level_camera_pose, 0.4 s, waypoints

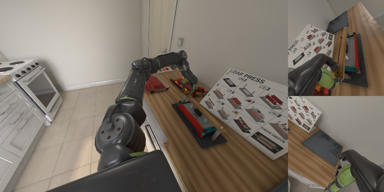R 339 133 -272, 0 100 0, 94 0 33, 96, tips 15 -12 123, 21 106 124, 4 106 125, -12 107 122, -28 104 102. L 287 364 533, -1 100 1, -73 -1 68, 22, tips 16 -28 124, 24 -65 125, 6 -63 125, -10 -43 56, -22 -42 51. Base. Head 71 37. Camera 498, 0 61 80, 100 0 0
R585533182500600500594500533096t500500500i500500500m500500500r500500500l500500500 L572591383499600501427499568022t500500500i500500500m500500500r500500500l500500500 B500500500 E500500

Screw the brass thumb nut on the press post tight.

L572591383498600501416498555034t500507500i500492500m500492500r500500501l501501500
